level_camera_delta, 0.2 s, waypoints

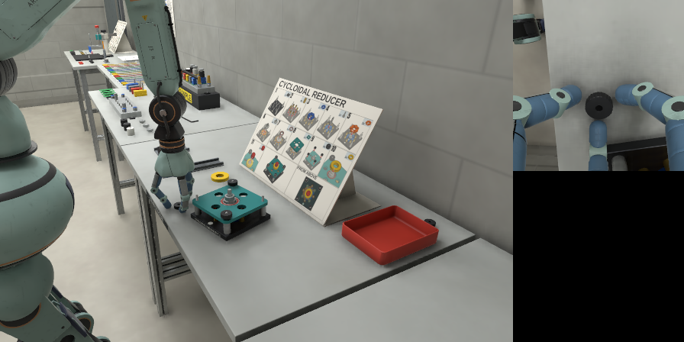R -202 489 865, 0 100 0, 100 0 4, 36, tips 0 -26 146, 23 13 147, -22 12 147. Base. Camera 1305, 0 42 91, 100 0 0

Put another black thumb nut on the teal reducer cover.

R500500500500502500487t500507500i493496500m507497500 B500500500
